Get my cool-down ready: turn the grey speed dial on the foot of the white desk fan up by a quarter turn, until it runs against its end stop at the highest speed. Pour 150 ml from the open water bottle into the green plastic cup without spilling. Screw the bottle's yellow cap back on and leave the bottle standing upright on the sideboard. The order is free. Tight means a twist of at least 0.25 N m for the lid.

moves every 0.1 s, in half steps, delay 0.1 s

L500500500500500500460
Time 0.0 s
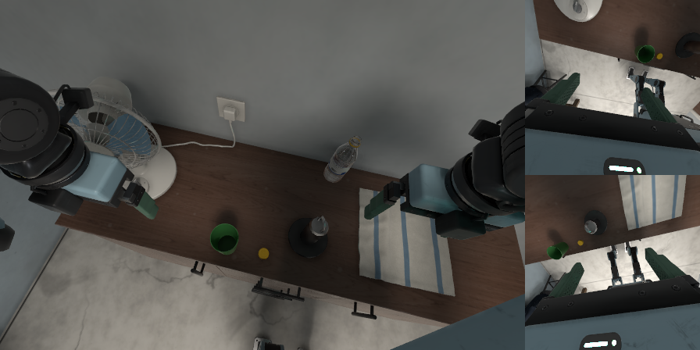C563 R559590278499600500598501478110e624565246 L446592283500600500597500477110e421552212

L492508504504498501460
L479520511510496500460
L460536519517492501473
L441552527526486503500
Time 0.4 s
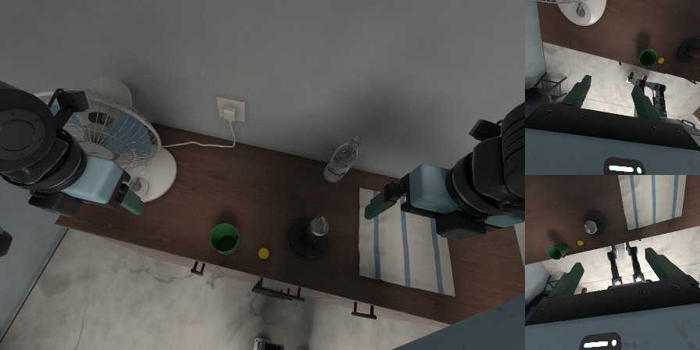C563 R559590278499600500598501478110e624565246 L443595285500600505598501479066e419554211

L431562532532484502500
L429564535534484502500e467556461
L429564535533484503500e478542457
L430566534533484503500
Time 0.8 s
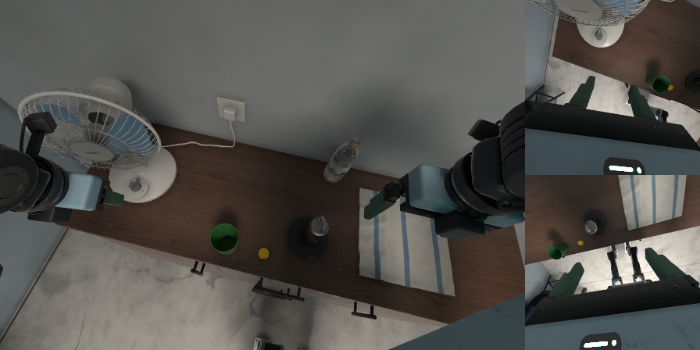C563 R559590278499600500598501478110e624565246 L429608292497596528600505492061e411566204

L436570533535484504500
L442576531535482504500
L456584529535482504500
L472590526535482504500
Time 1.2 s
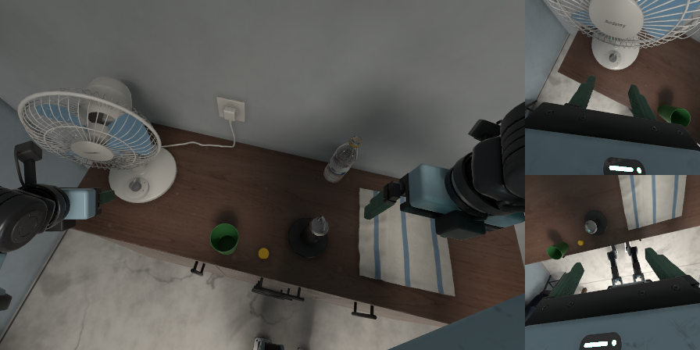C563 R559590278499600500598501478110e624565246 L416624300490586551600507506061e408573197

L491586521533484503500
L506578515529486502500
L512572514527488501500e483552509
L511572519527488501500e478572515
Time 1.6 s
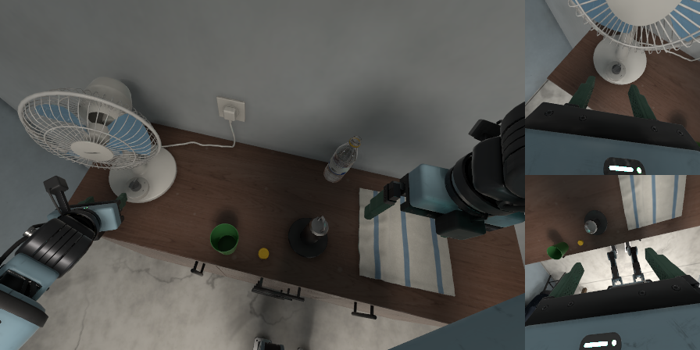C563 R559590278499600500598501478110e624565246 L415642304483572567598506519061e407576196

L509570525528486504500
L503566528526488503500
L499558530524490501500
L495544526520490503500
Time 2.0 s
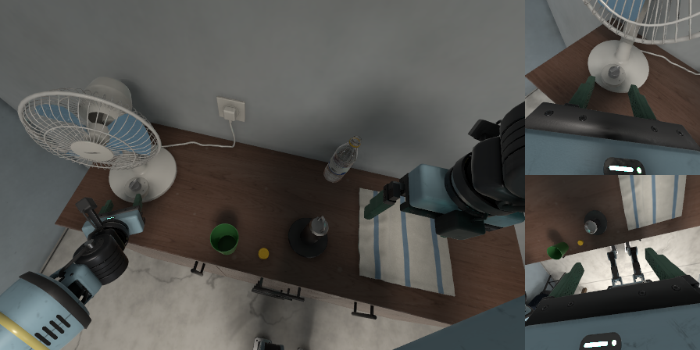C563 R559590278499600500598501478110e624565246 L416656309476558578596502528061e403591201

L494530521516492502500
L496516515
hold
hold
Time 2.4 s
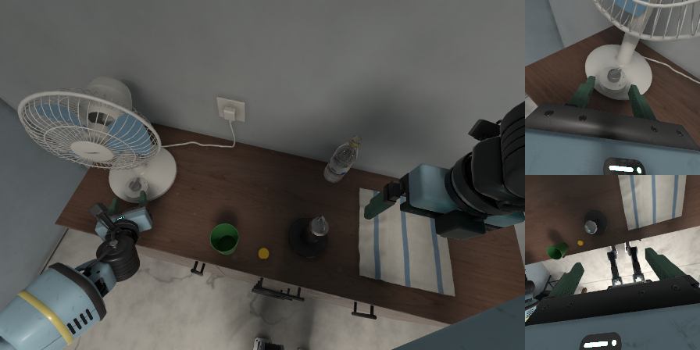C563 R559590278499600500598501478110e624565246 L416662313472550582594500533061e402597207

L500500500500500500490
L506500502500494500500
L514500508500488500500
L519502520500478500500
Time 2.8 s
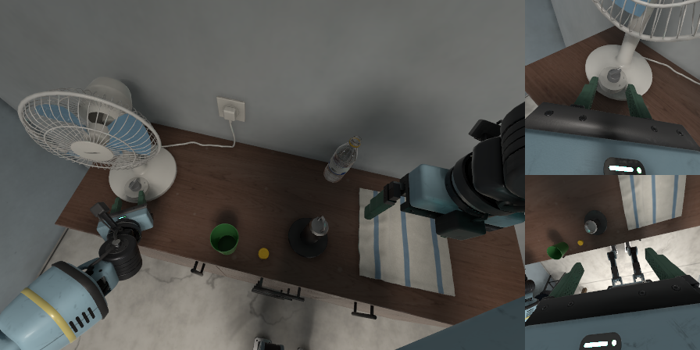C563 R559590278499600500598501478110e624565246 L416662314469550581593500536051e402598208

L515508530502472501500
L501516534502468501500
L484520533500468500500
L476520530500474500500
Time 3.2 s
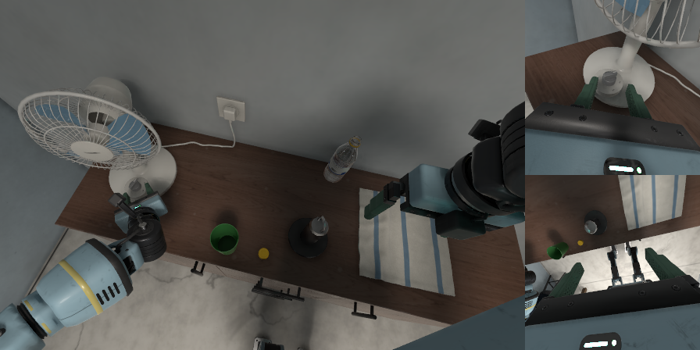C563 R559590278499600500598501478110e624565246 L418664319455550574586500552051e404604220

L476520524500484500500
L478518521500492500500
L482514519
L488510516
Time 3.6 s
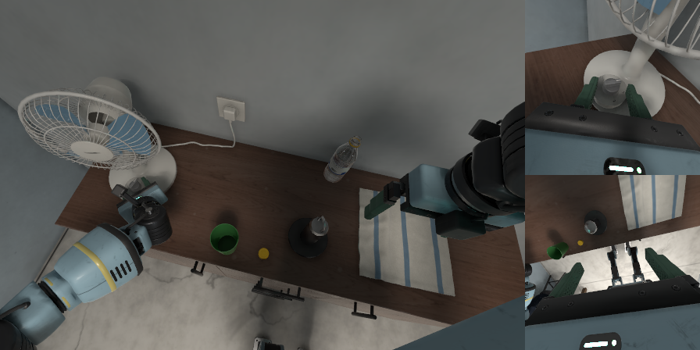C563 R559590278499600500598501478110e624565246 L413669326445550567577500563051e406608229

L493508509
L496504505
hold
hold
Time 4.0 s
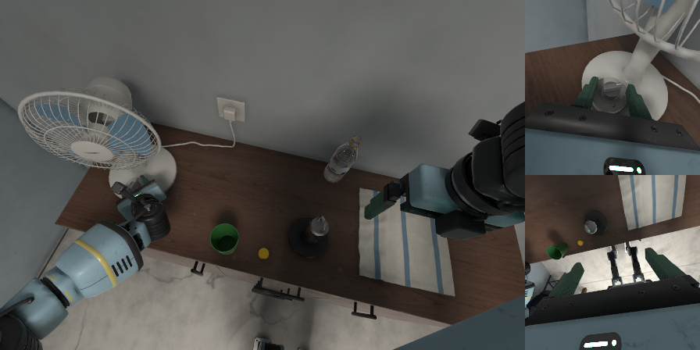C563 R559590278499600500598501478110e624565246 L411670328445550567578500563051e407609230

hold
L500500500500500500495
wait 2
L500500500500500500495
hold
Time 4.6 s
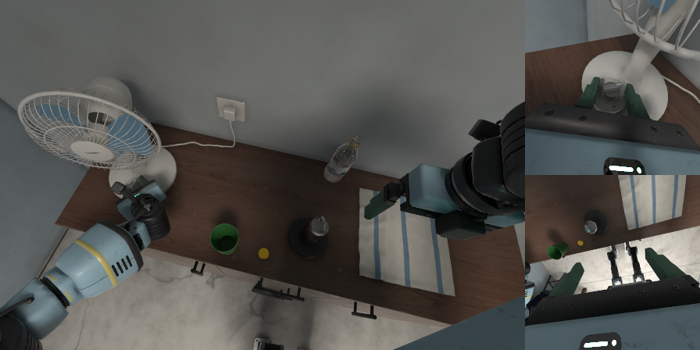C563 R559590278499600500598501478110e624565246 L411670328445550567578500563046e407609230

L500500500500500500495
hold
L500500500500500500495
hold
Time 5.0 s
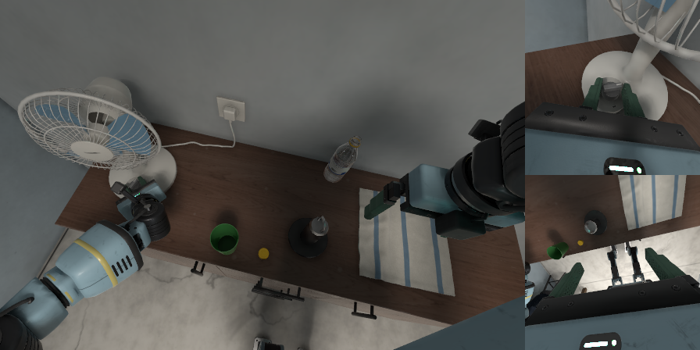C563 R559590278499600500598501478110e624565246 L411670328445550567578500563036e407609230

L501500498500500500495
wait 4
L502500501500508500500
L503502502500518500500
L503502502500526500500
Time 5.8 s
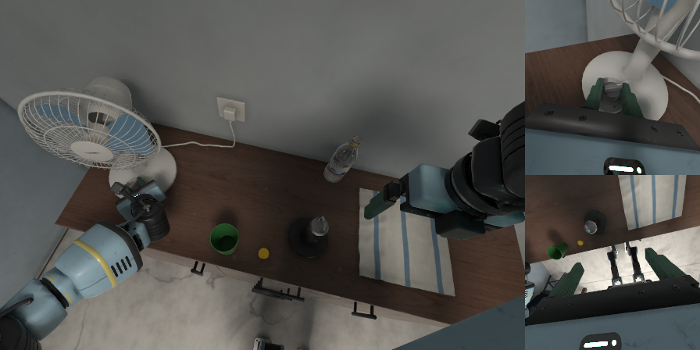C563 R559590278499600500598501478110e624565246 L411670328447550568579500562032e407609229

L503502502499532502500
L503502502497536500500
L503502502497538500500
L503502502499538502500
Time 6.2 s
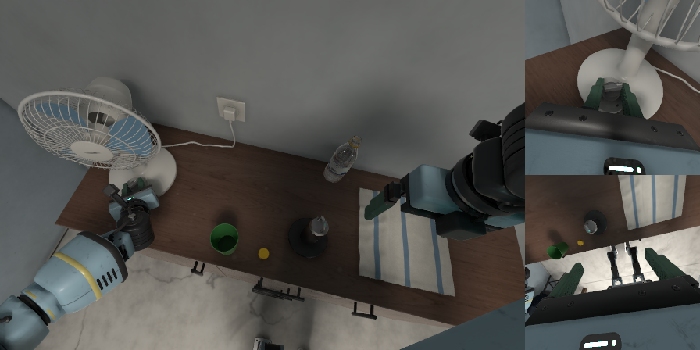C563 R559590278499600500598501478110e624565246 L412670328464550579591500542032e405605223

L504502501500538500500
L504502501500536500500
L503502502499536502500
L503502502499536502500
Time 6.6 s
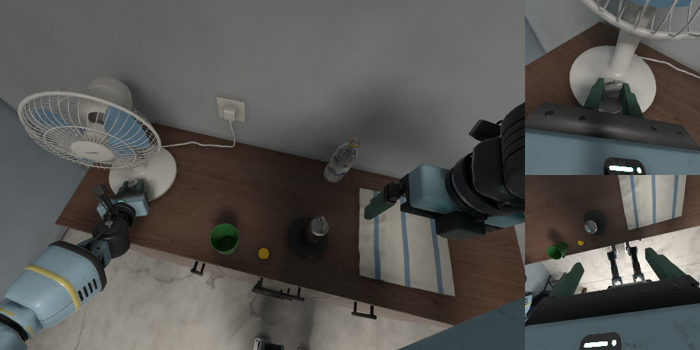C563 R559590278499600500598501478110e624565246 L412670328485550586598499517032e403602217

L503502502499536502500
L504502501499536502500
L504504501499534502500e499526492
L504502501500536500500
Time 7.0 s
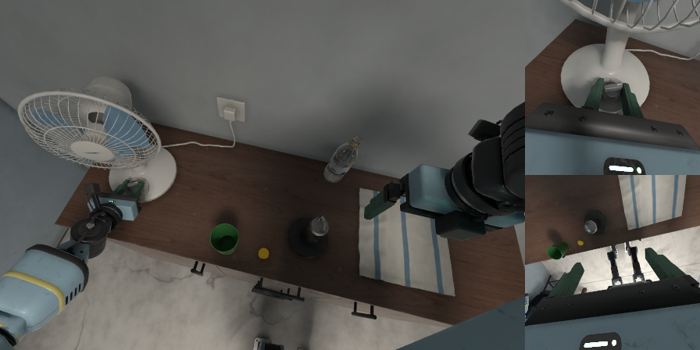C563 R559590278499600500598501478110e624565246 L413670328512550586599500487032e403603214

L504504501500538500500
L504504501499536502500
L504504501499536502500
L504504501499536502500
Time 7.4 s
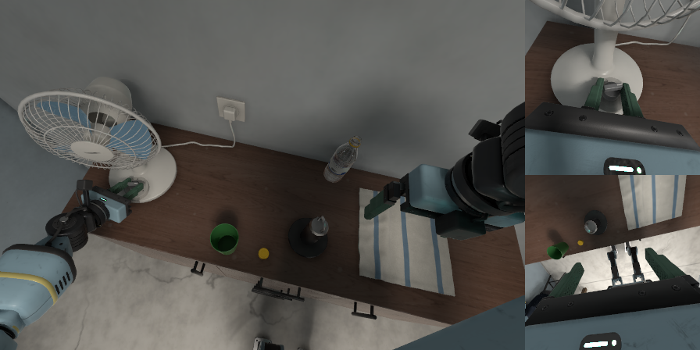C563 R559590278499600500598501478110e624565246 L413670328532549581593500463032e403607216

L506504499499536502500
L506504499499536502500
L506504499499538502500
L506504499499536502500
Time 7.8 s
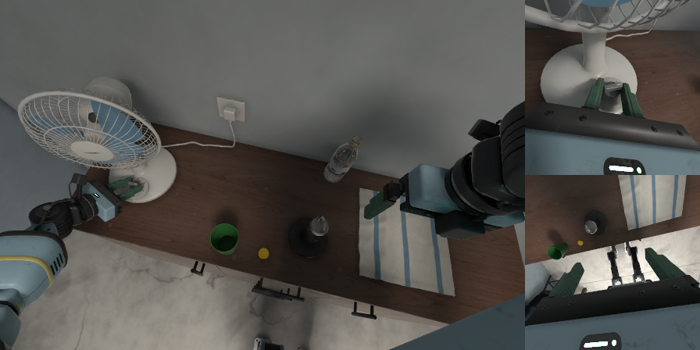C563 R559590278499600500598501478110e624565246 L414670328553550569579500439032e405608225

L506504499500532500500
L506502499500526500500
L507502501500522500500
L506502502500516500500
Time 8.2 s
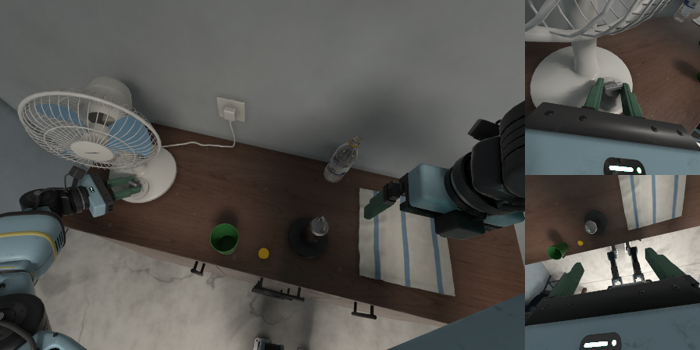C563 R559590278499600500598500478110e624565246 L414670327570550551560500420032e410610238

L506502502502512501505
L504502501502506501500
hold
hold
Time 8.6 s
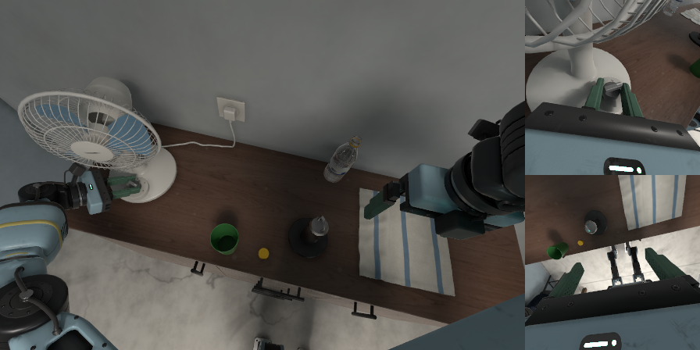C563 R559590278499600500598500478110e624565246 L414670327574550545552500415031e414612244

hold
hold
hold
hold
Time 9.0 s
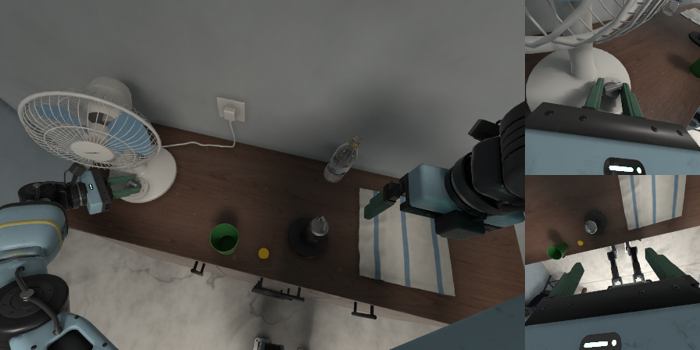C563 R559590278499600500598501478110e624565246 L414670327574550545552500415031e414612244

hold
hold
hold
hold
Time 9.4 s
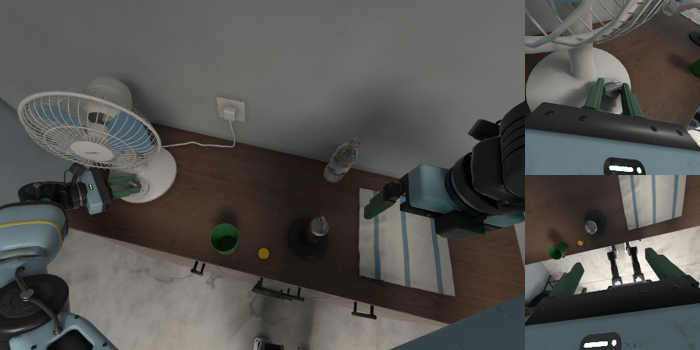C563 R559590278499600500598501478110e624565246 L414670327574550545552500415031e414612244

hold
hold
hold
hold
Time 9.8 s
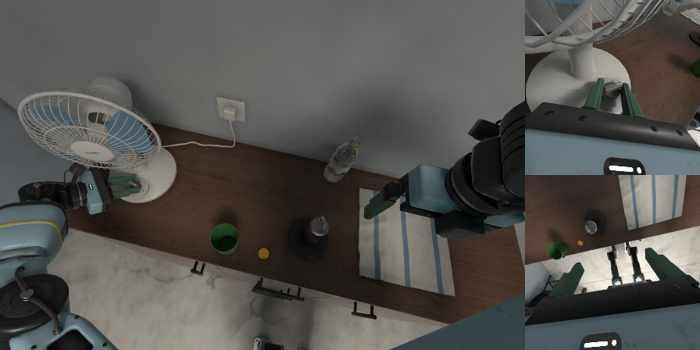C563 R559590278499600500598501478110e624565246 L414670327574550545552500415031e414612244

hold
hold
hold
hold
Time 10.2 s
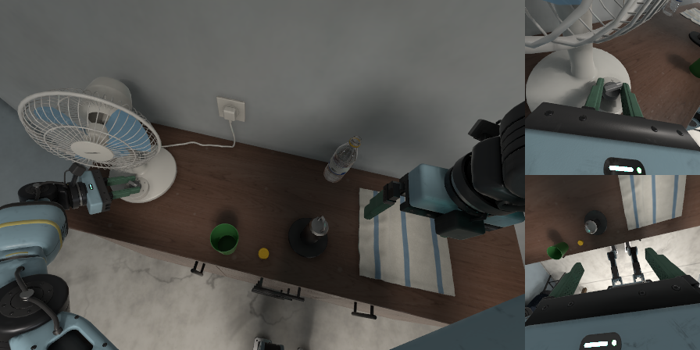C563 R559590278499600500598501478110e624565246 L414670327574550545552500415031e414612244

hold
hold
hold
hold
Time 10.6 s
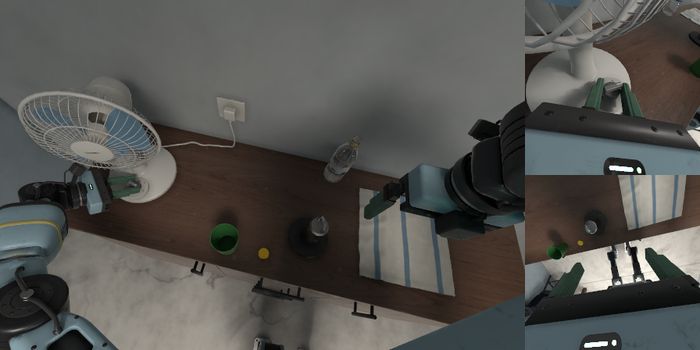C563 R559590278499600500598501478110e624565246 L414670327574550545552500415031e414612244

hold
hold
hold
hold
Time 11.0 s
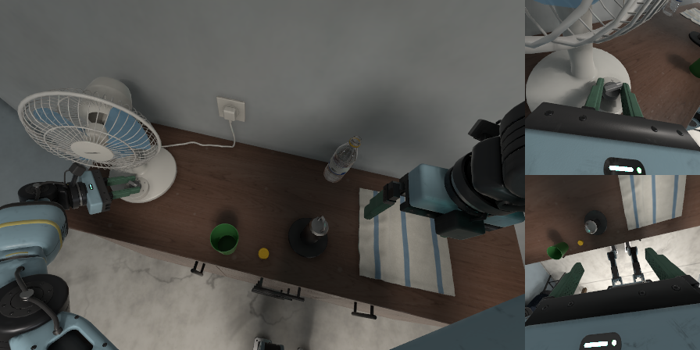C563 R559590278499600500598501478110e624565246 L414670327574550545552500415031e414612244

hold
hold
hold
hold
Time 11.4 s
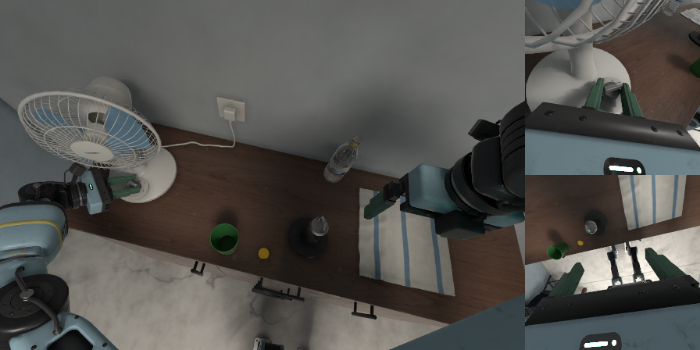C563 R559590278499600500598501478110e624565246 L414670327574550545552500415031e414612244

hold
hold
hold
L500500500500500500500
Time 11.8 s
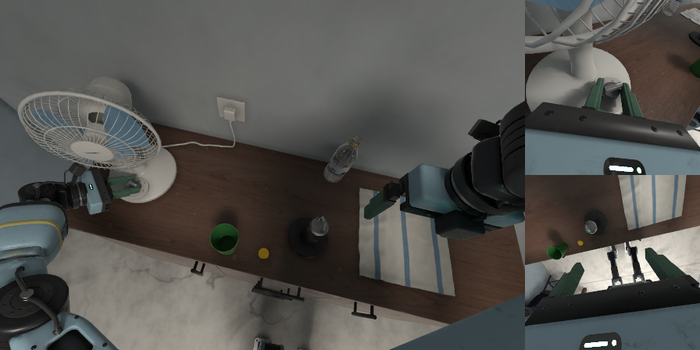C563 R559590278499600500598501478110e624565246 L414670327574550545552500415031e414612244

hold
hold
hold
hold
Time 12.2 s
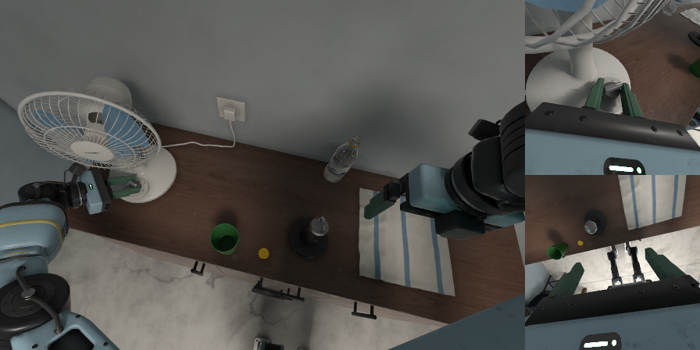C563 R559590278499600500598501478110e624565246 L414670327574550545552499415031e414612244

R504514511506498499480e509496495 L500500500500500500539
R510530526514496498500e520492490 L498498499
R518548542524494499500e532506495 L492492491502494501500
R522564553530492498500e539524503 L479480478502488501500
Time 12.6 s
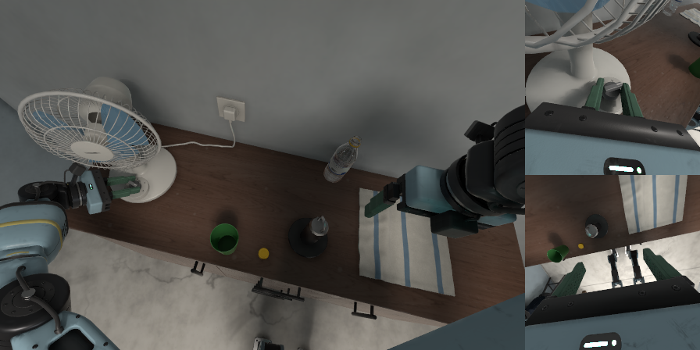C563 R560593280500600505598501480096e626564246 L414670327574550544552499414031e414612244

R524572557532490498500e542534505 L459464452502482501500
R524570557536490500500 L446448432503476500500
R523572559537490499500 L451452420501472498500
R523574564535490497500 L461460423501472498500
